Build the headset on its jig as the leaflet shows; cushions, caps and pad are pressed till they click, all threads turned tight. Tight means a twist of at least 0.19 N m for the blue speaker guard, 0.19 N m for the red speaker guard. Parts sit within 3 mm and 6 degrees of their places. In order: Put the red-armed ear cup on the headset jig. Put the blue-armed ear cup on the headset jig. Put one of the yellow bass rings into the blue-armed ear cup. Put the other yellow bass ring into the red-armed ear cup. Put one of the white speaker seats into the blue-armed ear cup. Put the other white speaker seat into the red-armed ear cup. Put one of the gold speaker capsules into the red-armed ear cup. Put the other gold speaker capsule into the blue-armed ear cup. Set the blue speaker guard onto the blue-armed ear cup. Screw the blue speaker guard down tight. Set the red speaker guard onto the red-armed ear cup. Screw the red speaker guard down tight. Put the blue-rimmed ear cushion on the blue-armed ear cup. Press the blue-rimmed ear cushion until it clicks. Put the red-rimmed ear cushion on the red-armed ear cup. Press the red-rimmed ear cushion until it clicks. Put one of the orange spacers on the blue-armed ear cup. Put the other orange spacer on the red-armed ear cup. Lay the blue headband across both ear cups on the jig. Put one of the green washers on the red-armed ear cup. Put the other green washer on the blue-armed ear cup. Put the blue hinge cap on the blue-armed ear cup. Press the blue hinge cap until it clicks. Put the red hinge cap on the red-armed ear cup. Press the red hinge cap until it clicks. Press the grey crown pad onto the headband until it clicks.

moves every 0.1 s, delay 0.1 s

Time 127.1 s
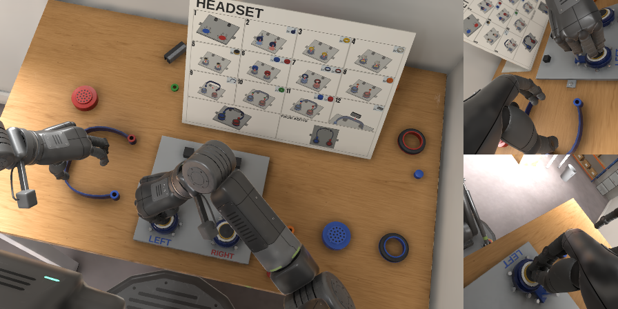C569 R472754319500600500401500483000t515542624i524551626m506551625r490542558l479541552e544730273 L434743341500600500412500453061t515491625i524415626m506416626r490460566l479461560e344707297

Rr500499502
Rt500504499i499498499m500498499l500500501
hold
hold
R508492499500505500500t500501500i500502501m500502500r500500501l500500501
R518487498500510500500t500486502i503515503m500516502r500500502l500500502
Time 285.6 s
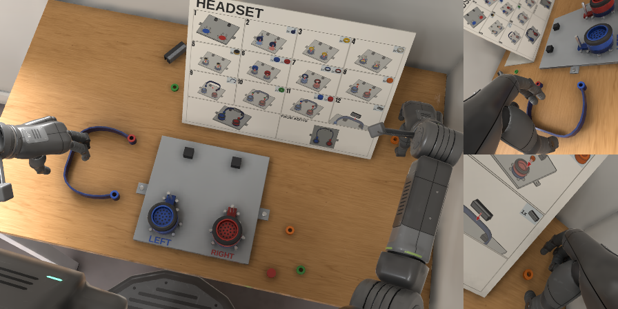C569 R598760365500600500522500597036t517513613i515585621m506543574r490540566l478539560e566717269 L425744344500600500411501455062t515492625i524415625m506415626r490460566l478461559e333676305

R500505499t500511496i501491490
R500505499t500508499i501490497
R500505500t500504500i500494500
R500505500i500495500
R500504500t500499500i500497500
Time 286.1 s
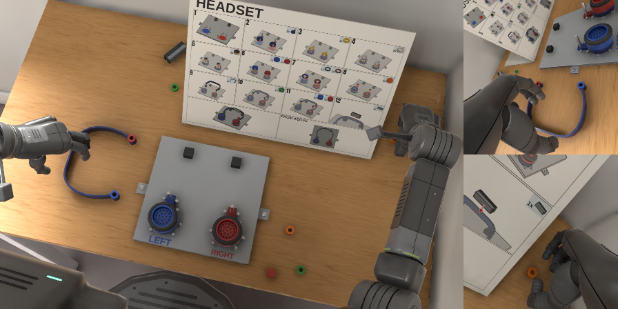C569 R598763365500600500522500597018t517524607i517571608m506543574r490540566l478539560e566717269 L425744344500600500411501455062t515492625i524415625m506415626r490460566l478461559e333676305

R500504499501500500500
R499505499i500499499
R499505499t500502499i500497498m500500499r500500499l501500499
R500505500t500502500i500500499m500501500r500499500l501500500
R500505500t500502500i500498500r500500499
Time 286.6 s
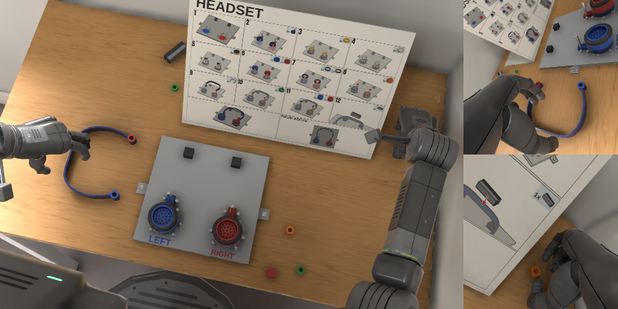C569 R598767364500600501522499597016t517524606i517567607m506543574r490540566l479539559e565718268 L425744344500600500411501455062t515492625i524415625m506415626r490460566l478461559e333676305

R500505500i500501501m500500501r500500501
R500504500
R500505499
R500504499
R500504499
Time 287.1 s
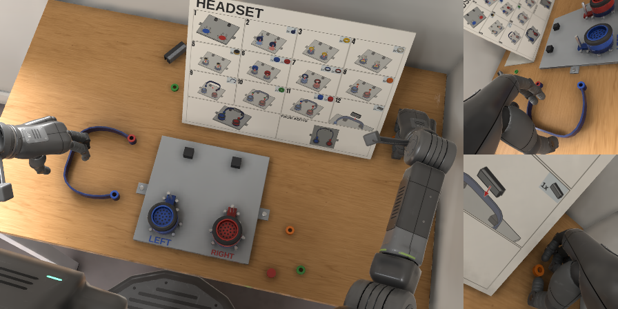C569 R598769365500600501522499597015t516525606i517568608m506544575r490540567l479539560e564719269 L425744344500600500411501455062t515492625i524415625m506415626r490460566l478461559e333676305

hold
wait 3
Rt501503500i500497500
Rt501505500i500495500
hold
Ri500496500
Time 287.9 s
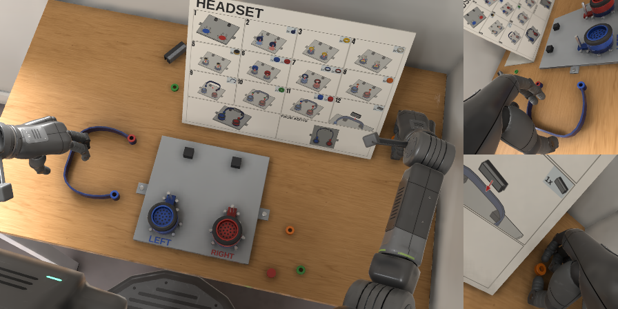C569 R598770365500600501522499597011t517528606i518565607m506543575r490540567l479539560e564719269 L425744344501600500411501455062t515492625i524415625m506415626r490460566l478461559e333676305

Rt500502500i500496500
R500500500i500496500
Rt500502500i500496500
Rt500500499i500499500r500500499
Rt500502499i500498499m500500497r500500497l500500498
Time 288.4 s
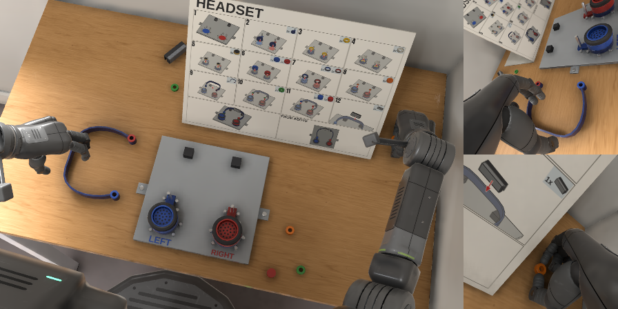C569 R598770365500600501522499597006t517531607i518560608m506543574r490540567l479539560e564719269 L424744344501600500411501455062t515492625i524415625m506415626r490460566l478461559e333676305

Rt501502498l500500497
R500498500t501504499i501496499m500500497r500500497
R500490499m500500497r500500497l501500497
R500478499m500500497r500500497
R501465495m500500497r500500497l501501498
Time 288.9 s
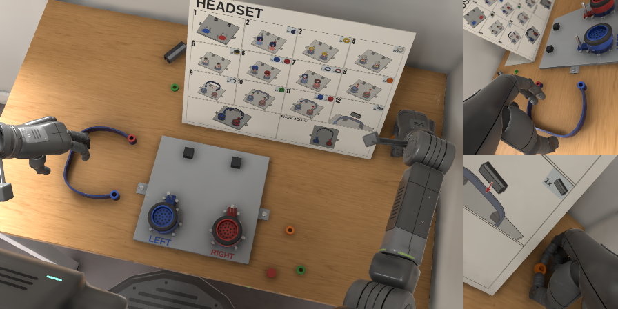C569 R598768365500600501522499597005t518532606i519560608m506543570r490540562l479539556e565718268 L425744344500600500411501455062t515492625i524415625m506415626r490460566l478461559e333676305

R501458488i500496498m500500497r500500497l500501498
R503465472m500500497
R502476457500498501500
R495489449499495501500m500501498r500501499l500501499
R483495452500491501500
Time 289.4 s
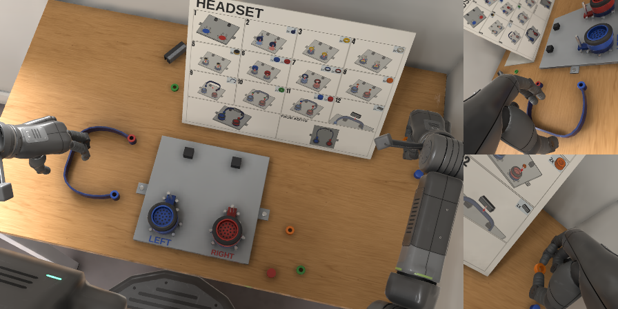C569 R598752349500600501520499598005t518532606i518560608m506544566r490540559l479540553e572717252 L425744344501600500411501455062t515492625i524415625m506415626r490460566l478461559e333676305

R465500466500487501500
R451500481499484500500m500500499r500501499
R443500492499483500500
R442500495499482500500
R442500496500482501500
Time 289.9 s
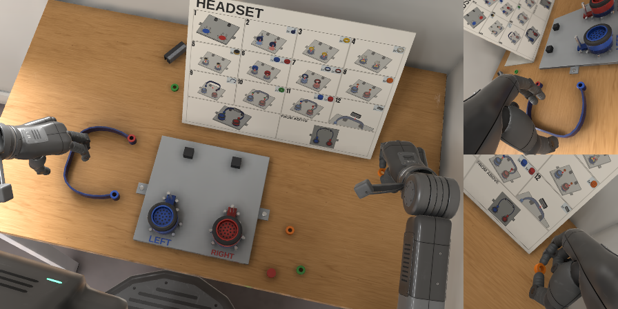C569 R577752339501600500497500600005t518532606i518560608m506544564r490542558l479541553e571719240 L424744344500600500411501455062t515492625i524415625m506415626r490460566l478461559e333676305

R443500495500483501500e491509500
R443500495500483501500
R443499495500483501500
R443499496500483500500
R443499496500483500500
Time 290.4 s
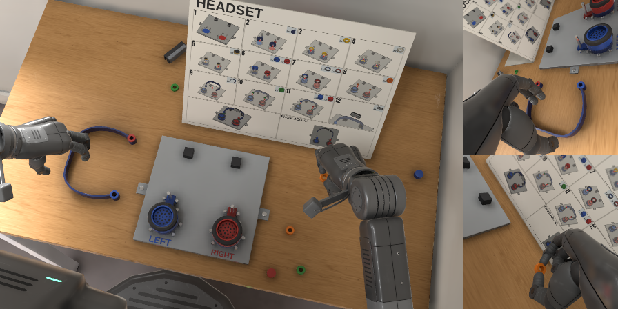C569 R548752337500600501467500594005t518532606i518560608m506544564r490542558l479541553e567723241 L424744344501600500411501455062t515492625i524415625m506415626r490460566l478461559e333676305

R444500495499483501500
R444499495500483501500
R443500495500483501500
R443499496500483500500e481512520
R443499495500482500500e479512522
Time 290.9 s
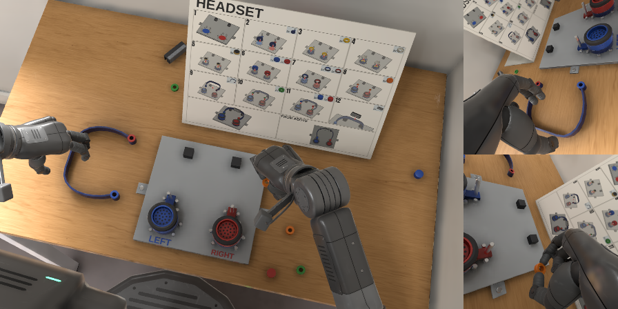C569 R519752335500600500440500580005t518532606i518560608m506544564r490542558l479541553e560727249 L424744344500600500411501455062t515492625i524415625m506415626r490460566l478461559e333676305

R444499495500483501500
R446500495500483501500
R449499496500484500500
R453499496500486500500
R459499496500488501500
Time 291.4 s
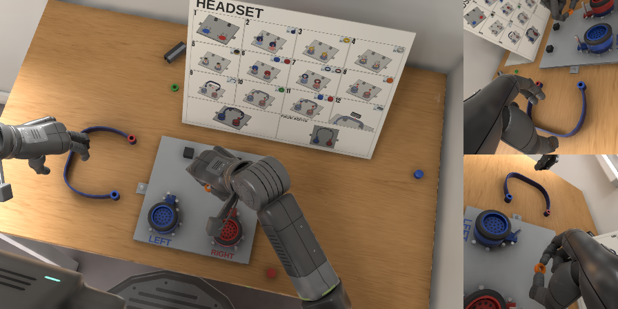C569 R488751332500600500418500557005t518532606i518560608m506544564r490542558l479541553e549732261 L424744344501600500411501455062t515492625i524415625m506415626r490460566l478461559e333676305

R466500497500490501500
R474499498500492500500
R482499498500495500500
R488499498
R494500499500499501500
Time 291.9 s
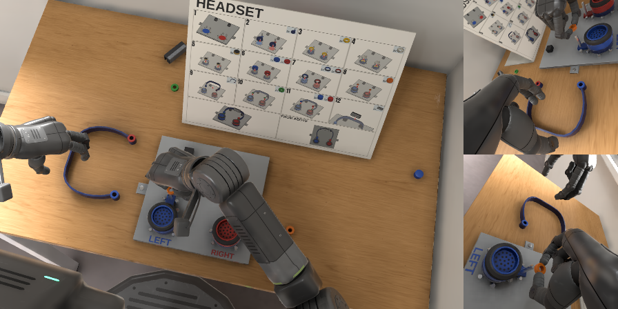C569 R475751331500600500412500547005t518532606i518560608m506544564r490542558l479541553e543733267 L424744344501600500411501455062t515492625i524415625m506415626r490460566l478461559e333676305

hold
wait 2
R501499500
hold
R502499501
hold
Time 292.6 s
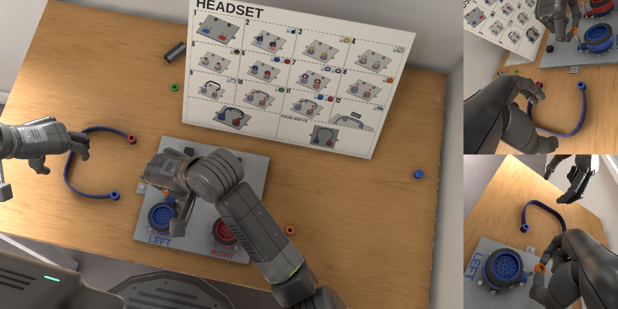C569 R475751332500600500411500546005t518532606i518560608m506544564r490542558l479541553e543733267 L424744344501600500411501455062t515492625i524415625m506415626r490460566l478461559e333676305

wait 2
R501500500
R501502500
R502504500
R502506500
R501506500
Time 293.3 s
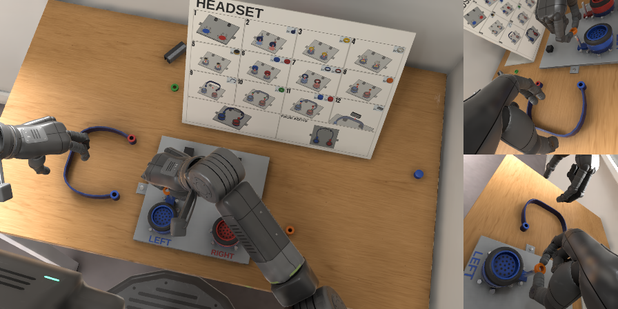C569 R475753332500600500411500546005t518532606i518560608m506544564r490542558l479541553e543733267 L424744344501600500411501455062t515492625i524415625m506415626r490460566l478461559e333676305

R501505499
R501505499
R501505500
R500506500
R500506500
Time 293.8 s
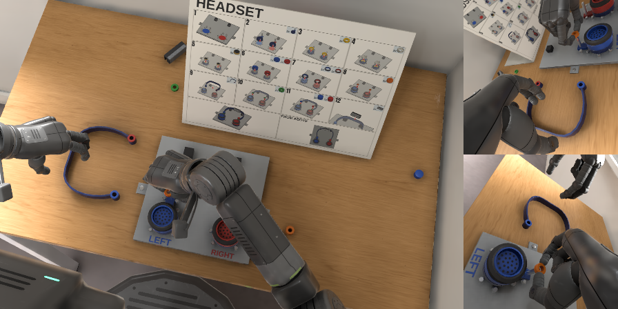C569 R475756332500600500411500546005t518532606i518560608m506544564r490542558l479541553e543733265 L424744344501600500411501455062t515492625i524415625m506415626r490460566l478461559e333676305

R501505500e496502497
R501505500
R501505500
R501506500
R501506500
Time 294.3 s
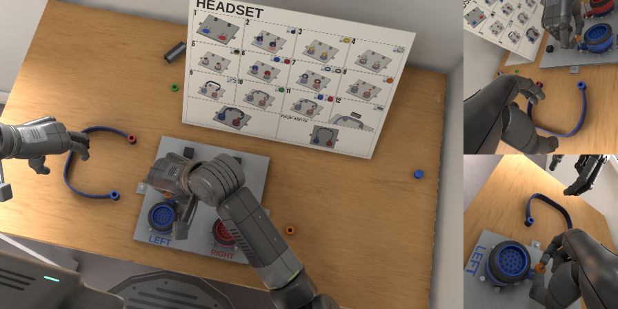C569 R475759332500600500411500546005t518532606i518560608m506544564r490542558l479541553e542734264 L424744344501600500411501455062t515492625i524415625m506415626r490460566l478461559e333676305

R501506500
R501505500
R501505500
R501505500
R501505500
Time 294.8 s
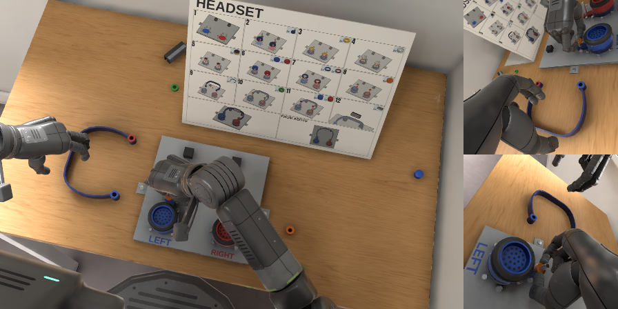C569 R475762332500600500411500546005t518532606i518560608m506544564r490542558l479541553e542735263 L424744344501600500411501455062t515492625i524415625m506415626r490460566l478461559e333676305

R501505500t499502499i501495498r499501499
R501505500
R501505500
R501504500
R500503500
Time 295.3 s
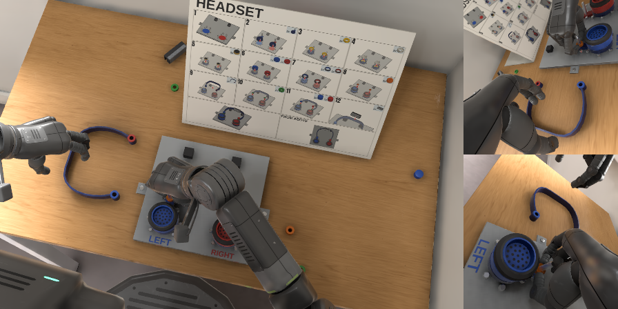C569 R475765332500600500411500546005t517532606i518560608m506544564r490542557l478541553e542735262 L424744344501600500411501455062t515492625i524415625m506415626r490460566l478461559e333676305

hold
hold
hold
Rt500501500i500498499
Rt500499500i500499500
Ri500501500
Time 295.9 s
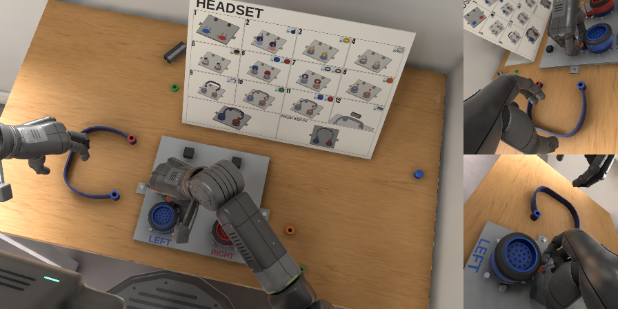C569 R475765332500600500411500546005t517532607i518560608m506544564r490542557l478541553e542735262 L424744344501600500411501455062t515492625i524415625m506415626r490460566l478461559e333676305

Rt500498500i500502500
Rt500497500i500503500
Rt500496501i500504500
Rt500495500i499507500m500499504r500500502l500500502
Rt500497500i499507500m500500506
Ri499506500m500499507r500498506l501497504
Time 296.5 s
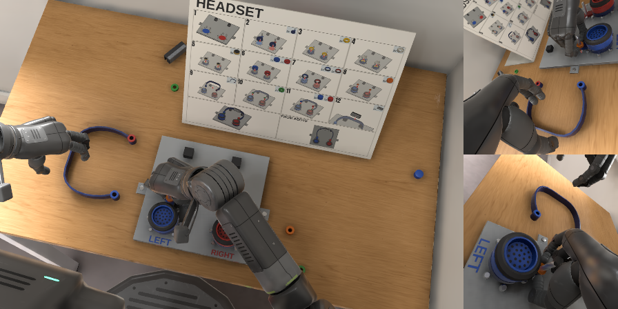C569 R475765332500600500411500546015t517526607i517568608m506544568r490542559l478541554e542735262 L424744344501600500411501455062t515492625i524415625m506415626r490460566l478461559e333676305

Ri500501500m500500506l501498503
R501492500i500498500r500500503l500500503
R501480500r500500502l500500503
R502466500t500501500m500500501r500500502l500500502
R505456500
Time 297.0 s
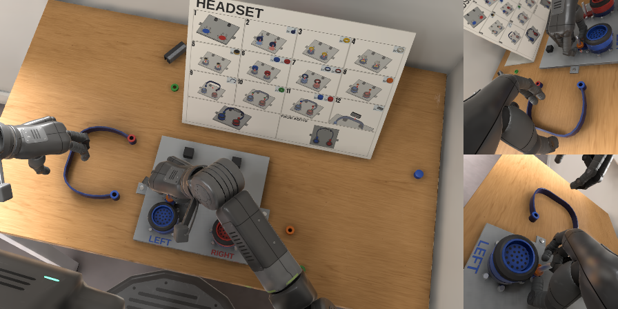C569 R475760332500600500411500546015t517526607i517568608m506543573r490541564l478539558e542734264 L424744344501600500411501455062t515492625i524415625m506415626r490460566l478461559e333676305

R516455499499497499500r500500502l501500501
R532464499499493499500
R546477499499490500500e530485501
R554490498500488501500e533485491
R556498497500488500500e533484487
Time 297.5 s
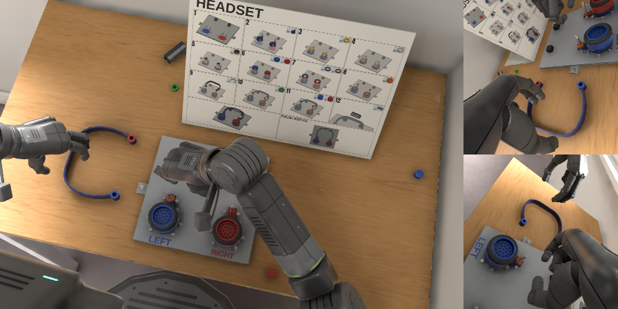C569 R492743331500600500406500535014t517527607i517567608m506543574r490541566l479539560e554727267 L424744344501600500411501455062t515492625i524415625m506415626r490460566l478461559e333676305

R556500497499488500500e531483487
R556499498499488500500
R557499498500488500500
R556499498500488500500
R555500498500489500500
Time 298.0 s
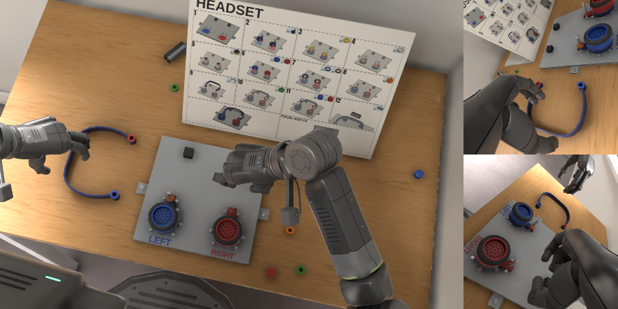C569 R521743329500600500401500514014t517527607i517567608m506543574r490541566l479539560e569718261 L424744344501600500411501455062t515492625i524415625m506415626r490460566l478461559e333676305

R549499498500490500500
R544499498500491499500
R536499499499492499500
R529500499499493499500
R522500499500495500500
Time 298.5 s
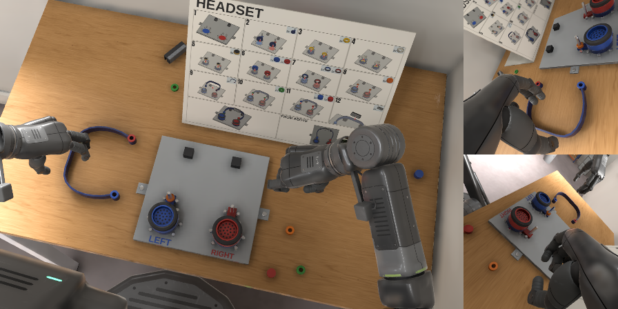C569 R542743328500600500400500499014t517527607i517567608m506543574r490541566l479539560e575711259 L424744344501600500411501455062t515492625i524415625m506415626r490460566l478461559e333676305

R516500499500497500500
R509499499
R504499500
hold
hold
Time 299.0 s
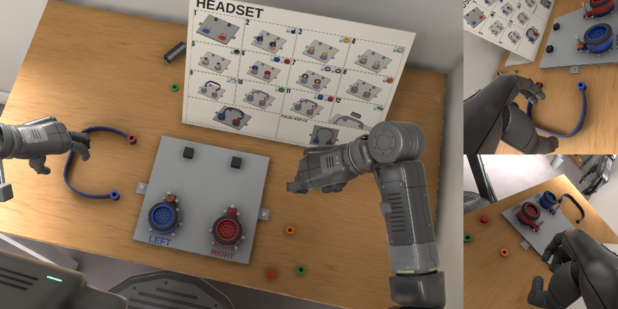C569 R546743328500600500400500496014t517527607i517567608m506543574r490541566l479539560e576710259 L425744344500600500411501455062t515492625i524415625m506415626r490460566l478461559e333676305

hold
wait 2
R498500499
hold
hold
R500499500
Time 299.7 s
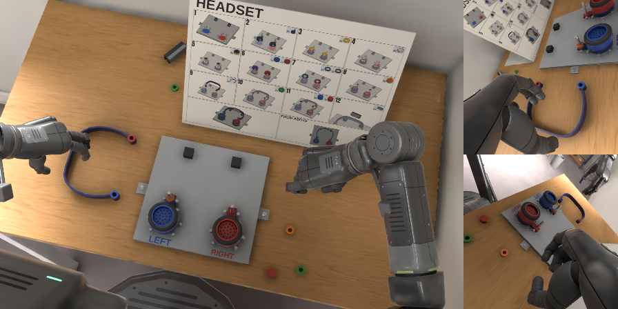C569 R546743328500600500400500496014t517527607i517567608m506543574r490541566l479539560e576710259 L425744344501600500411501455062t515492625i524415625m506415626r490460566l478461559e333676305

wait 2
B495502500
B483508500
B470514501
B464516501
B468514501
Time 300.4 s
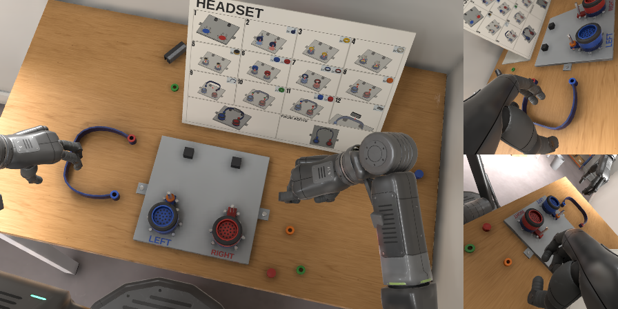C569 R539743319500600500400500496014t517527607i517567608m506543574r490541566l479539560e569710249 L417744335500600500411500454062t515492625i524415625m506415626r490460566l478461559e325675295

B481508501
hold
hold
hold
hold
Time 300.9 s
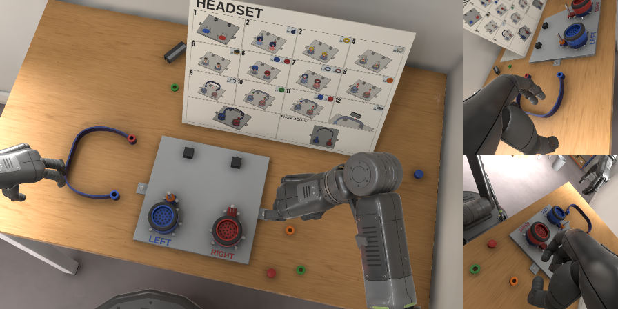C569 R536744316500600499400500496014t517527607i517567608m506543574r490541566l479539560e566710246 L415744332500600500411500454062t515492625i524415625m506415626r490460566l478461559e323676291

hold
hold
hold
hold
hold
